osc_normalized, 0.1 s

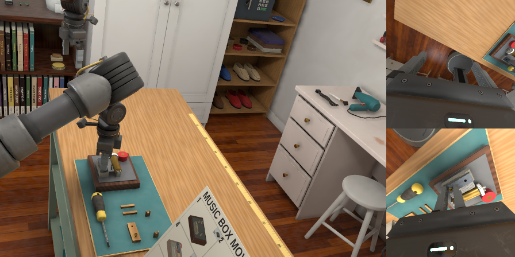R 510 -63 77, 0 0 -100, 56 83 0, 15. L 547 319 278, 0 0 -100, 0 -100 0, 110. Base. Camera -24 -1012 910, 59 63 -51, 79 -58 20

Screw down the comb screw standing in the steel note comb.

[-0.002, 0.001, 0.001, 0.000, 0.000, 0.035, 1.00, 0.000, 0.000, 0.000, 0.000, 0.000, 0.000, -1.00, 0.000, 0.000, 0.000]
